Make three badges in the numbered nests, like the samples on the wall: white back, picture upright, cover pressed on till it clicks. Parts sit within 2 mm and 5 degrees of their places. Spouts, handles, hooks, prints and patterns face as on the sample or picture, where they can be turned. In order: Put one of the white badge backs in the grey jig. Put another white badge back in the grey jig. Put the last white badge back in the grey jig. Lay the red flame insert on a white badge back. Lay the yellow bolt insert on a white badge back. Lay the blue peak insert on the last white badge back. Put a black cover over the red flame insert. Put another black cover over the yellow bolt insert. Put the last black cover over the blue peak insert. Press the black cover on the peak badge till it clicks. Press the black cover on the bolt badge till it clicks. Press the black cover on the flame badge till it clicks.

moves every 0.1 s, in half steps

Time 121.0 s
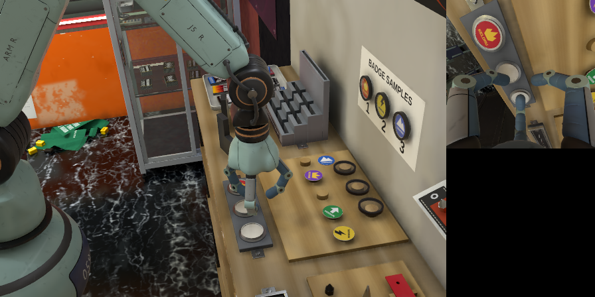C532 R506646432500600501575500434039t500472632i524514633m476514633e447521427

R586498452
R590500451
R590500453
R588500453
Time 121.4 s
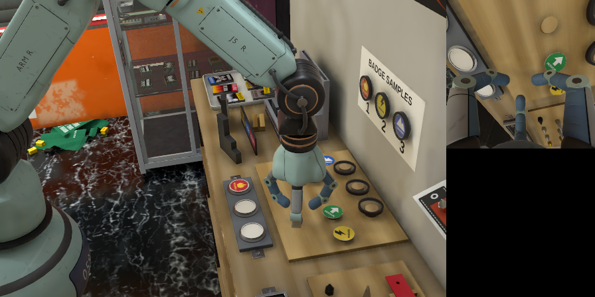C532 R525646422500600501575501434040t500472632i524514633m476514633e458529423

R581498455
R566500462
R548500473
R527500486
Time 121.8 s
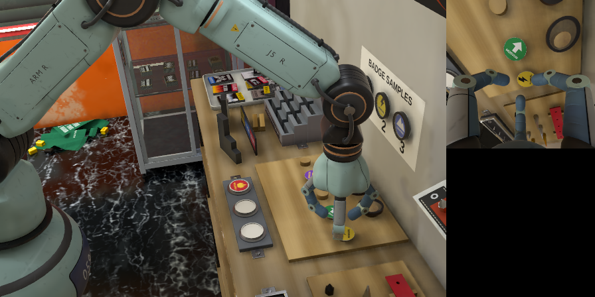C532 R540646413500600501575501434040t500472632i524514633m476514633e466538419

hold
R502500499
hold
R500500500
R500502500
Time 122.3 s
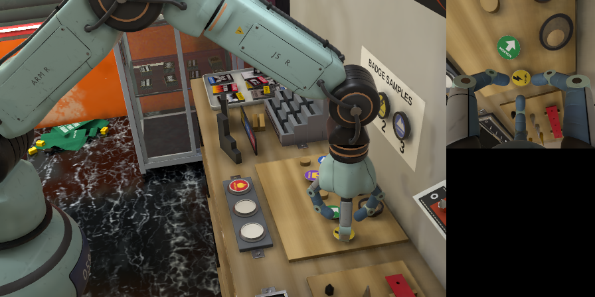C532 R541646413500600501575500434040t500472632i524514633m476514633e467539419

R500510500
R500518500
R502522499
R502522499
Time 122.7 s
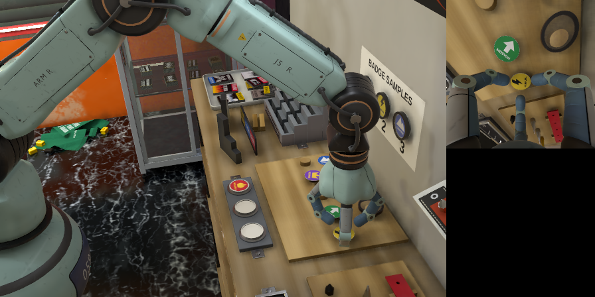C532 R542650413500600501575500434040t500472632i524514633m476514633e468541419

R500520500
R500512500
R500504500
hold
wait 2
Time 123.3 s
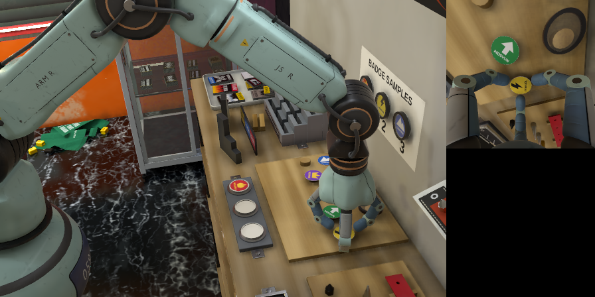C532 R541652413500600501575500434040t500472632i524514633m476514633e469542419

Rt500506500i495497500m505497500
hold
Rt500501500i499499499m501499499
Rt500500499i499500499m501500499
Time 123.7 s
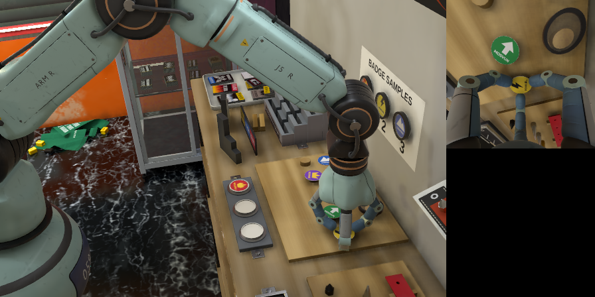C532 R541652413500600501575500434032t500476632i521512632m479512632e469542419

Rt500499499i498499499m502499499
Rt500499500i498499500
Rt500499501
hold
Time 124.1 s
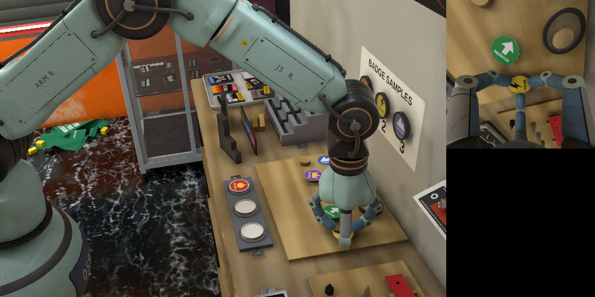C532 R541652413500600501575500434030t500475632i519511632m481511632e469542419

Rt500501500
hold
hold
Ri499499500
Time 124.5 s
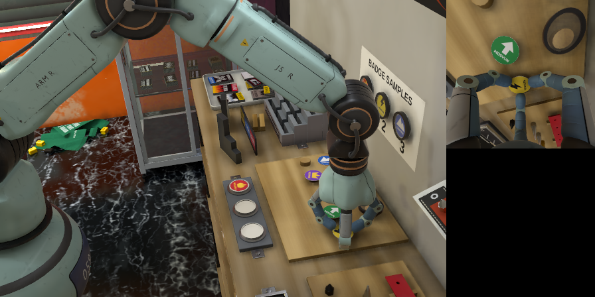C532 R541652413500600501575500434030t500476632i519511632m481511632e469542419

hold
hold
R500486500t500501500
R500470500500496500500
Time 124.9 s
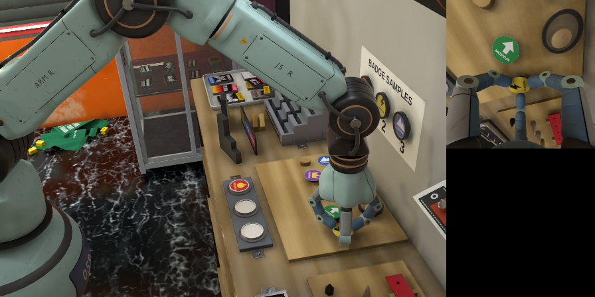C532 R542650413500600501575500434029t500476632i519510632m481511632e468542419

R495460504500486500500
R487460506500474500500
R477472513500450500500
R466488518500428500500
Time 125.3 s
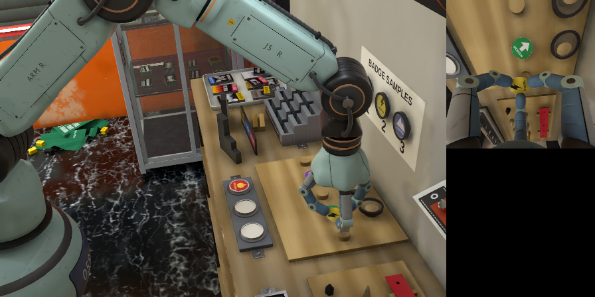C532 R538643415501600501590500457028t500476632i519510632m481511632e464536420

R459496523500412500500
R457498525500404500500
R459500523498402501500
R459502523498398501500
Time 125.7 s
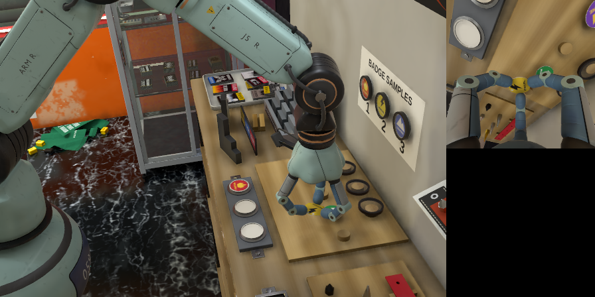C532 R529643420501600500596499527028t500476632i519510632m481511632e458530422

R459502523501398502500
R459500523501398502500
R459500523500400500500
R459500525500398500500
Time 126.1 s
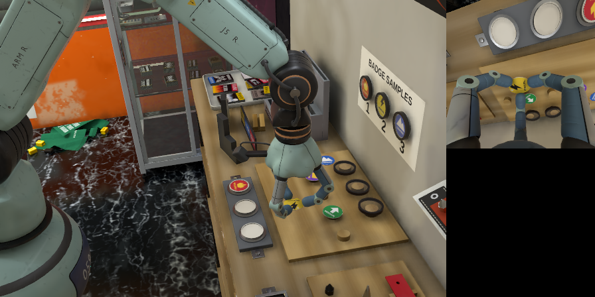C532 R520643425501600500551499586028t500476632i519510632m481511632e453525424

R459502523501400502500
R461500522499400502500
R459502523500398500500
R459500523500398500500
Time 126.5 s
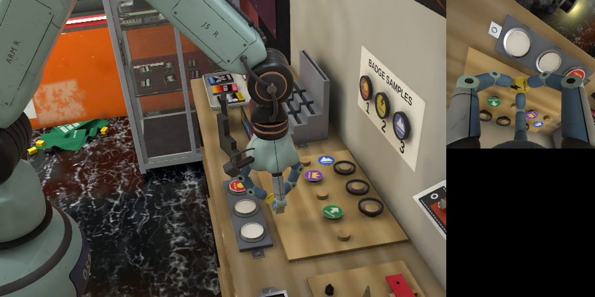C532 R511643430501600500478500598028t500476632i519510632m481511632e448522426

R458500521500400500500
R459500523500402500500
R459502525500406500500
R461506522499416502500
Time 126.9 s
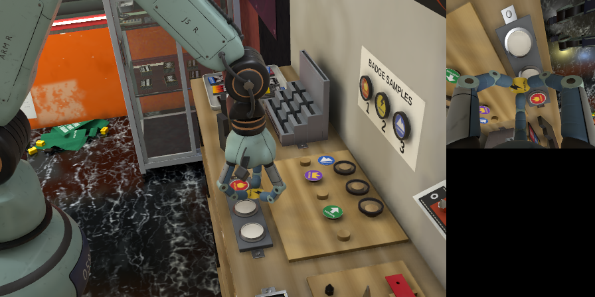C532 R502644434501600500420501560028t500476632i519510632m481511632e443518428

R468514518501440502500
R479518513500462500500
R489514505500480500500
hold
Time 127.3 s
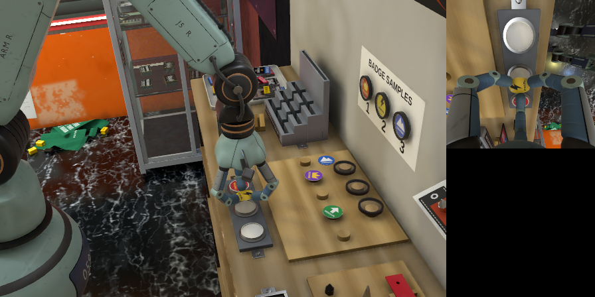C532 R498647437501600500407501538028t500476632i519510632m481511632e442518429

hold
hold
R500506500
R500512500
R502518499
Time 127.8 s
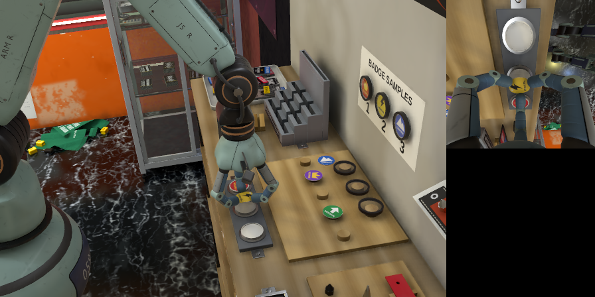C532 R498648437501600500408501538028t500476632i519510632m481511632e443518429

R502522499
R502520499
R500516500
hold
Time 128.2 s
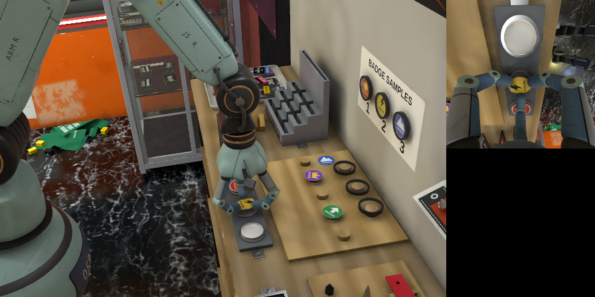C532 R498652436501600500408501538028t500476632i519510632m481511632e446520430

hold
R500500500
hold
hold
Rt500499500i501501500m499501500
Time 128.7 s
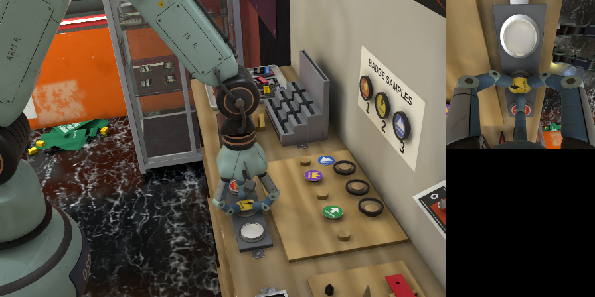C532 R498652436501600500408501538028t500476632i519510632m481511632e446520430

Rt500497500i504503500m497502500
Rt500496501i505503501m495503501
hold
Rt500498500i503502500
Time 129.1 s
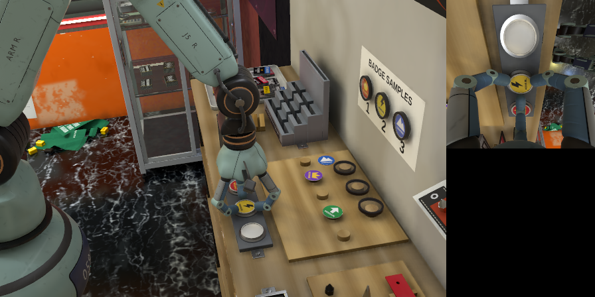C532 R498652436501600500408501538037t500473633i522513632m477514633e446520430

Ri503502500
Ri502501500
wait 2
R500502500t500499500m499501500
R499504498
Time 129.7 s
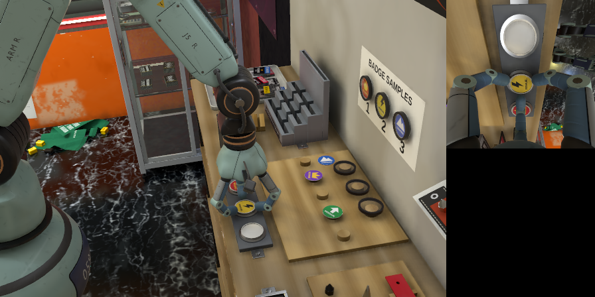C532 R498652436501600500408501538040t500472632i525514632m476514633e446521430

hold
hold
hold
Rt500506500i496498500m504497500
hold
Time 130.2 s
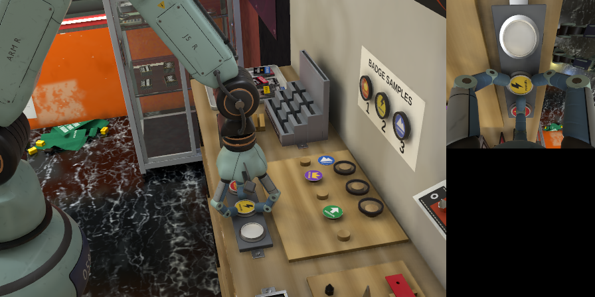C532 R498653436501600500408501538037t500474632i523513633m477513633e446521430

Ri496498500m504497500
Rt500499500i500499500m501499500
Ri499499499m502499499
Rt500500499
R500502500
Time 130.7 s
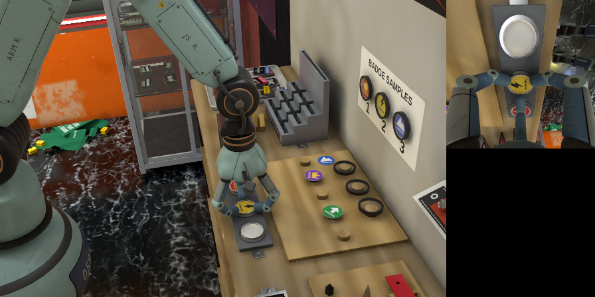C532 R498653436501600500408501538035t500474633i522512632m478513633e446521430

hold
hold
R500502500500506500500
R500502500500510500500
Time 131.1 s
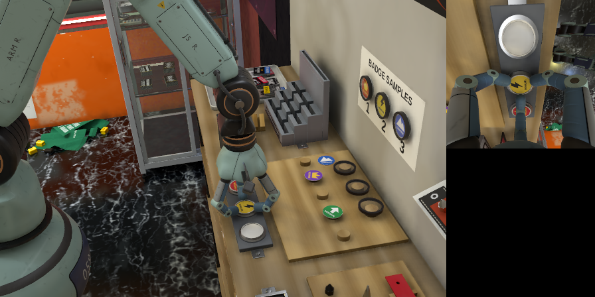C532 R498653436501600500409501541035t500474632i522512632m478513633e446521430

R500502500500512500500
R500500500500512500500
hold
hold
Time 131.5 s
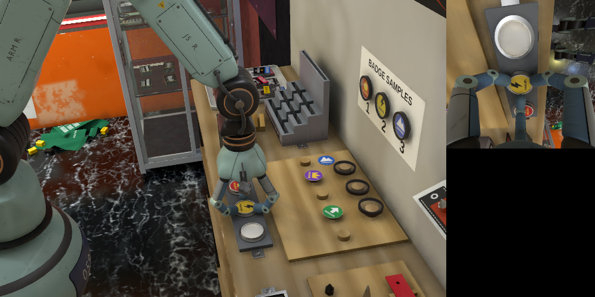C532 R498653436501600500411501546035t500474632i522512632m478513633e446521430

R500502500
Ri499500500m501500500
Rt500499500i501501500m499501500
Rt500497500i503502500m497502500
hold
R500500500
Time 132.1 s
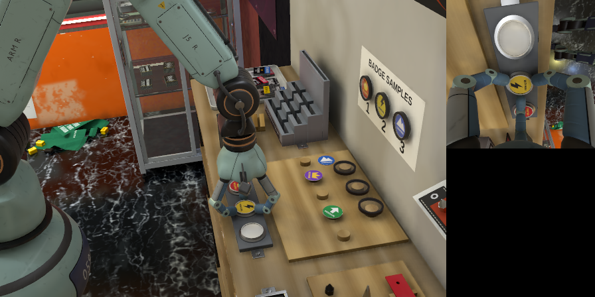C532 R498653436501600500411501546041t500471633i525514632m475514633e447521430

hold
hold
R500482500t500502500i498500500m501499500
R505466503
R525462522
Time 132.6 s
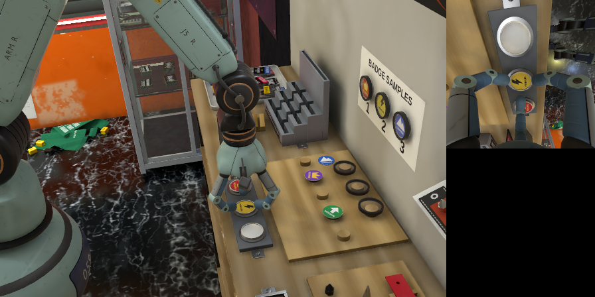C532 R499649436501600500411501546039t500472633i524514632m476514633e444519429

R552470543500498500500
R571486558500494500500
R582500565500492500500
R585506569500490500500
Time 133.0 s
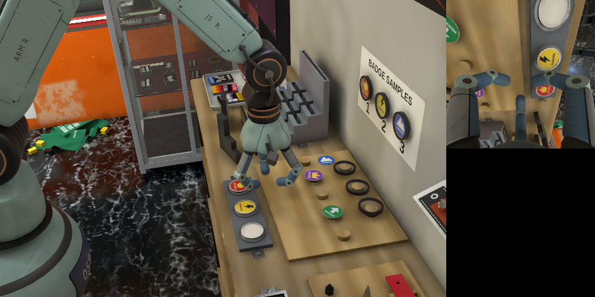C532 R512645448500600500410500543038t500473633i523514632m476514633e450524434

R587506570502488499500
R586506571502490499500
R585506569501492498500
R582506565501494498500
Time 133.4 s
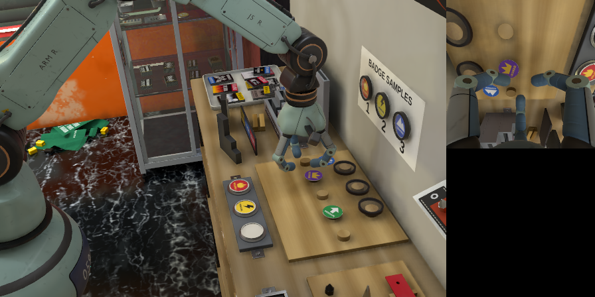C532 R531647463500600500407500536038t500473633i523514632m476514633e462536441

R574506561502496499500
R555508546
R536510529499498498500
R516508512
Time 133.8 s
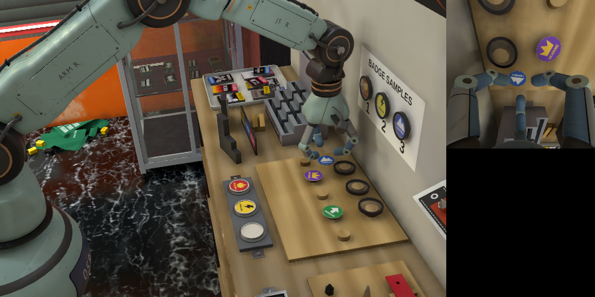C532 R543648473500600500406500534038t500473633i523514632m476514633e469548447

hold
hold
R500498500
R500500500
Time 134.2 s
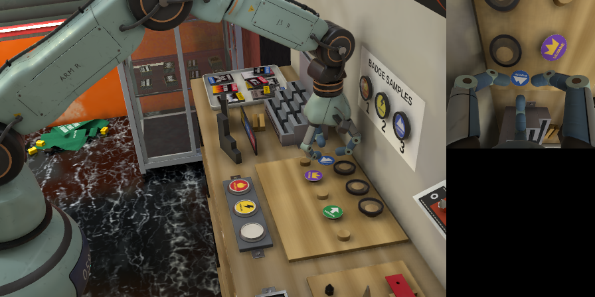C532 R544649473500600500406500534038t500473633i523514632m476514633e470549447

R500512500
R502522499
R502526499
R502524499
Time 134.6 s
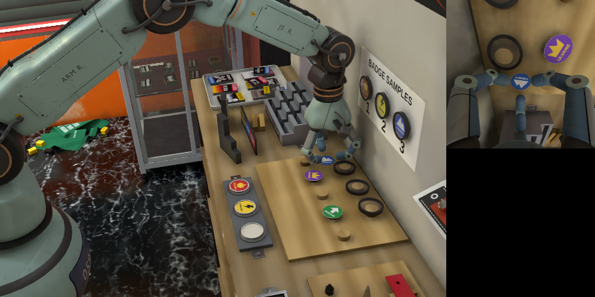C532 R544652473501600500406500534038t500473633i523514632m476514633e471551448

R500516500
hold
hold
Rt500504500i496497500m504498500
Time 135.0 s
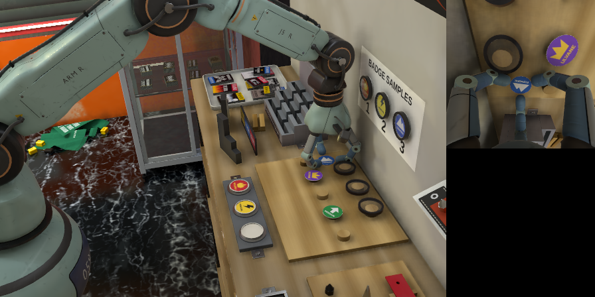C532 R544654474501600500406500534038t500473632i523514632m476513632e471552448

hold
Rt500499500i500499500m501500500
Rt500500499i499499499m501499499
hold
Rm501499500
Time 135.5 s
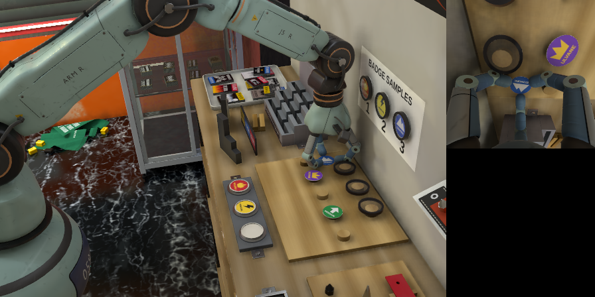C532 R544654473501600500406500534031t500476632i520511631m480512631e471552448

Rt500501500i499500500
Rt500502501i499500501m501500501
Rt500501500i499500500m501500500
Rt500501500i499499500
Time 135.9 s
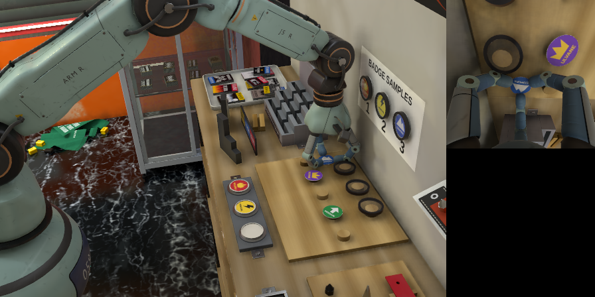C532 R544654474501600500406501534030t500477632i519511632m480511632e471552448

Ri499499500m501499500
R500496500
R500482500t500501500m501499500
R497464497500502500500i499499500
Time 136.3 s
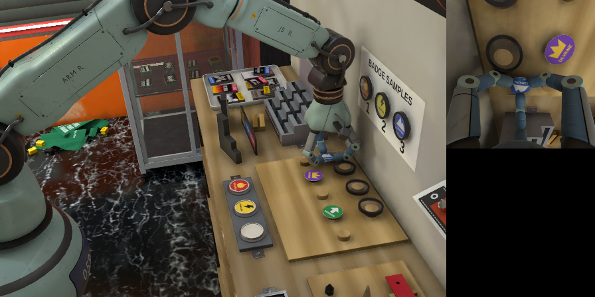C532 R544652473501600500406501534028t500477632i519511632m481511632e471551448

R490448488500510500500m501499500
R477446471500520500500t500501500
R459466447500534500500m501500500
R444490429500546500500
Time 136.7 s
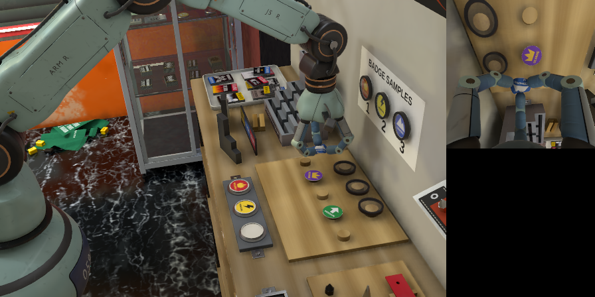C532 R538643465501600500414501551026t500478632i518510632m482510632e465541444

R436500419501554502500
R434500419501558502500i500501500
R438500423500560500500m499500500
R437500421498562501500
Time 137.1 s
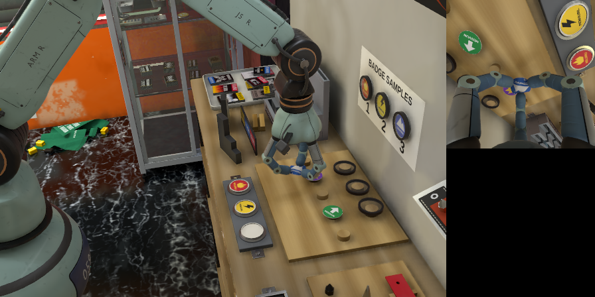C532 R524643448501600501444500583027t500478632i518511632m482511632e456529435

R437502421499562502500i501500500
R437502421501562502500
R439502422501560502500
R439502422499560502500
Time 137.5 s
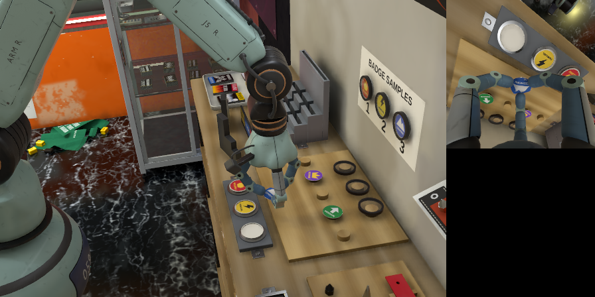C532 R510644431501600501487499599028t500478632i519511632m481511632e448522428

R443502427498556501500
R450506438498548501500
R467514460501534502500
R484518480501520502500
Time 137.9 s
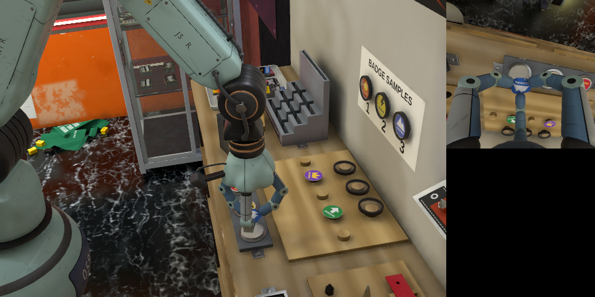C532 R501646419500600501519499598028t500478632i519511632m481511632e443518423

R494512493498508501500
R499504498
hold
hold
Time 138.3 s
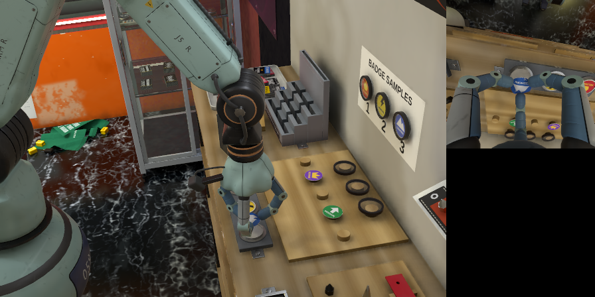C532 R501647419501600500521500598028t500478632i519511632m481511632e444519423

R500506500
R500512500
R500518500
R500522500
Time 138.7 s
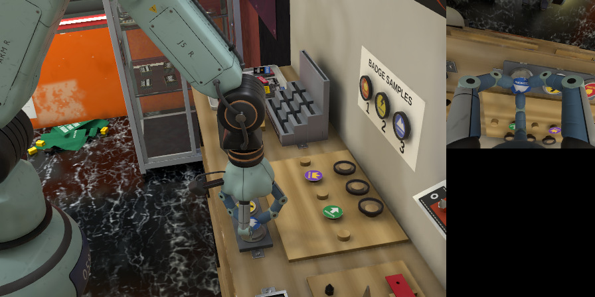C532 R501650419500600500521500598028t500478632i519511632m481511632e445520423

R502520499
R502514499
R500508500
hold
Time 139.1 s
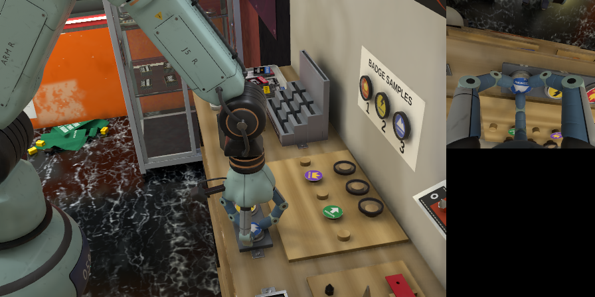C532 R501652419500600500521500598028t500478632i519511632m481511632e448521422

hold
hold
hold
Rt500499500m500501500
Rt500497500i502501500m498502500
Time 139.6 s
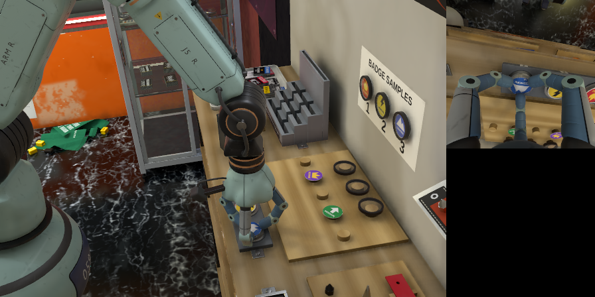C532 R501652419500600500521500598028t500478632i519511632m481511632e448521422

Rt500496500i504502500m496502500
Rt500496500i504503500m496502500
hold
hold
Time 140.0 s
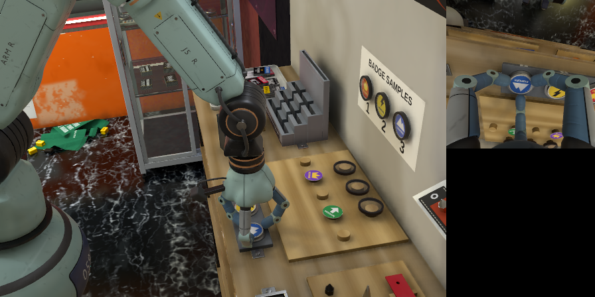C532 R501652419500600500521500598037t500473632i523514632m477513632e448521422

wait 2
Rt500502500i499499500m501499500
hold
Rm501500500
Rt500501500m501500500
hold
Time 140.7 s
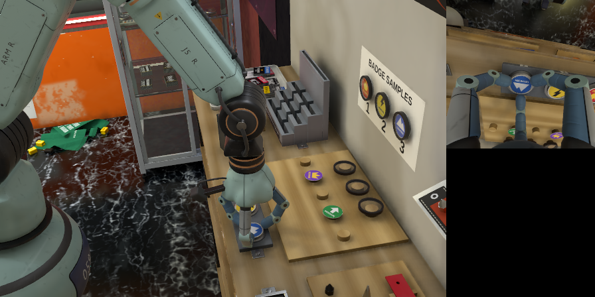C532 R501652419500600500521500598035t500475632i522513632m478513632e448521422

hold
hold
Ri499499500
Rm501499500
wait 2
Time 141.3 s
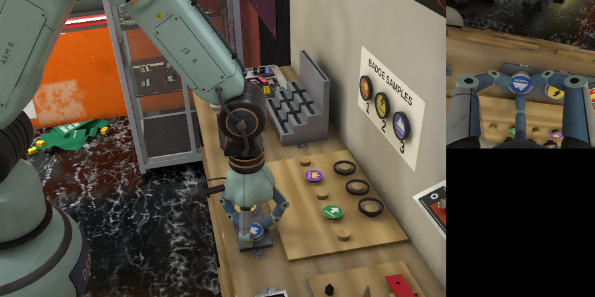C532 R501652419500600500521500598034t500476632i522512632m478512632e448521422

hold
hold
Rt500499500i501501500m499500500
Rt500497500i502501500m498501500
Rt500497500i502502500
hold
Rm499501500
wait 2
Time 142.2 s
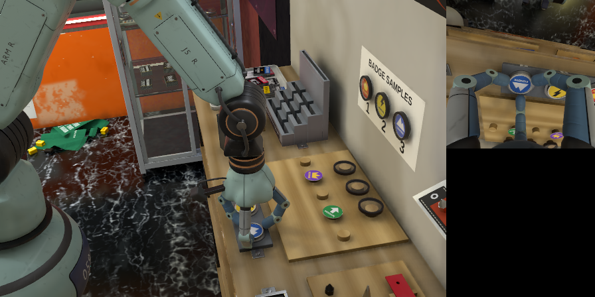C532 R501652419500600500521500598039t500472632i524514632m476514632e448521422

hold
R500482500
R506464505500502500500
R525460522500512500500
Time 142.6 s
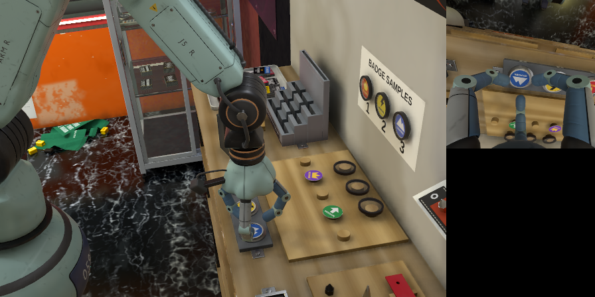C532 R502647420501600500522500597040t500472632i524514632m476514632e445520423

R547468538500522500500
R547484540500528500500
R536494531500526500500
R519498515500516500500
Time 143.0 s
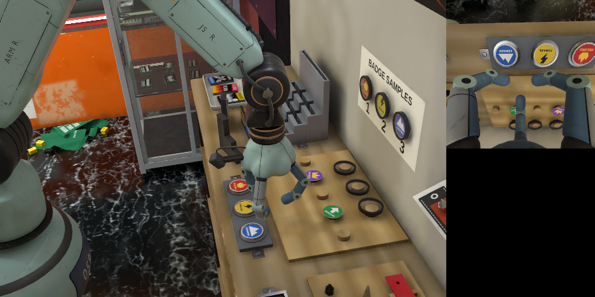C532 R511644427500600500540500592040t500472632i524514632m476514632e448521426

hold
hold
Rt500499501i501500501
Rt500493506i506503506m494503506
Rt500482512i520511514m480512514
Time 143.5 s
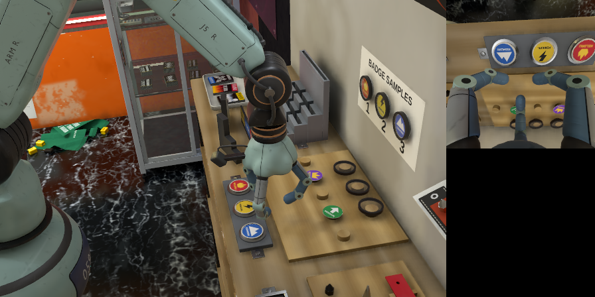C532 R511644427500600500541500591048t500468637i528516637m472516636e448522426

Rt500462514i531518514m469518514
Rt500459509i535520508m465521508
Rt500470502
Rt500483498i516509498m484509498
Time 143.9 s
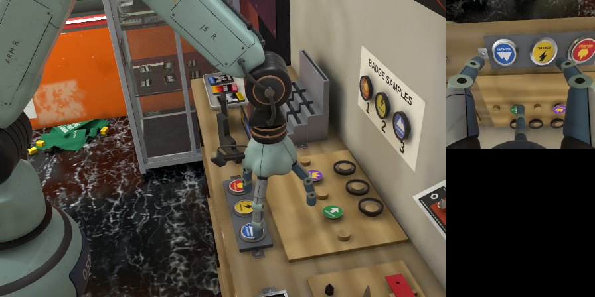C532 R511644427500600500541500591135t500424648i565537648m435538648e448522426

hold
hold
hold
R512500511502506499500t500505500i495497500m505497500
